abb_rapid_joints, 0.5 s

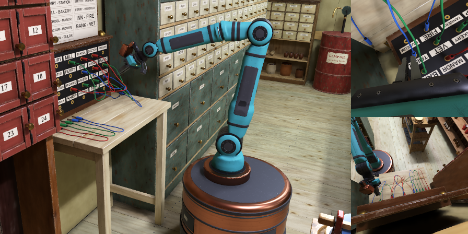R joints -10 -14 121 5 20 17, 668 118 165, 77 17 -61, 4 95 31, 8. Camera -354 1794 678, 35 -86 -36, -92 -39 4
MoveAbsJ [-10.4,-13.5,121.5,4.8,19.7,17.4], vmax, fine, tool0;
g_MoveTo 7.6;

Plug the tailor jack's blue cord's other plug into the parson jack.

MoveAbsJ [-7.0,-13.6,126.8,-25.7,19.2,40.1], vmax, fine, tool0;
g_MoveTo 13.6;
